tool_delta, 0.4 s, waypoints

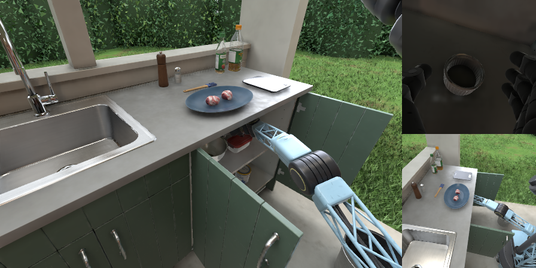R 161 677 1117, -50 46 74, 73 -25 64, 122, tips 0 -73 176, 30 72 178, 0 72 178, -30 72 178. Camera 764, 1 55 84, 100 -1 0

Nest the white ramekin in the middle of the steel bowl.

R498498532497492501479t500510500i500488500m500488500r500488500
